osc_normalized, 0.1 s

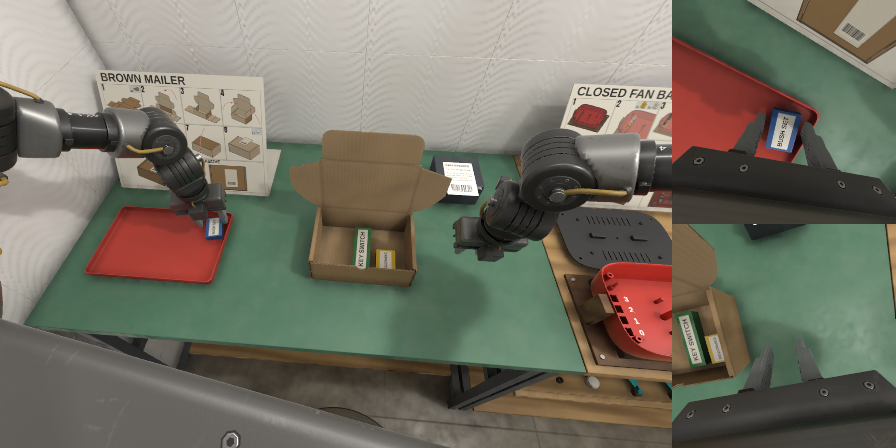R 528 -161 123, 28 5 -96, 16 -99 0, 31. L 523 439 33, 12 5 -99, 39 -92 0, 50. Base. Head 14 54. Camera 121 18 693, 57 14 -81, 24 -97 0

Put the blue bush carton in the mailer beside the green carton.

[0.000, 0.000, 0.000, 0.000, 0.000, 0.000, 0.44, -0.004, -0.002, -0.021, 0.000, 0.000, 0.000, 0.16, 0.000, 0.000, 0.000, 0.000, 0.000]
